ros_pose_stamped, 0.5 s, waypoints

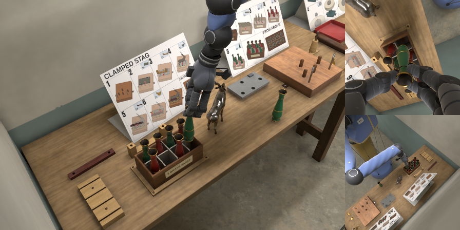R 691 -69 1059, 21 21 -95, -68 73 1, 14, tips 0 -19 176, 15 17 178, -15 17 178. Base. Camera 280 539 1748, 45 -56 -70, -81 -58 -5
pose: {position: {x: 0.6907, y: -0.0688, z: 1.0592}, orientation: {x: -0.363, y: 0.919, z: 0.060, w: 0.140}}
gripper: {position: 0.0136}
thumb: {thumb_x: 0.0000, thumb_y: -0.0190, thumb_z: 0.1758}
index: {index_x: 0.0152, index_y: 0.0171, index_z: 0.1779}
middle: {middle_x: -0.0152, middle_y: 0.0172, middle_z: 0.1779}
base: {forward: 0.0000, left: 0.0000, turn_left: 0.000}

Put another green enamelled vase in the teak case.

pose: {position: {x: 0.6873, y: -0.0695, z: 1.0104}, orientation: {x: -0.366, y: 0.920, z: 0.056, w: 0.125}}
gripper: {position: 0.0005}
thumb: {thumb_x: 0.0000, thumb_y: -0.0133, thumb_z: 0.1738}
index: {index_x: 0.0152, index_y: 0.0104, index_z: 0.1757}
middle: {middle_x: -0.0152, middle_y: 0.0133, middle_z: 0.1766}
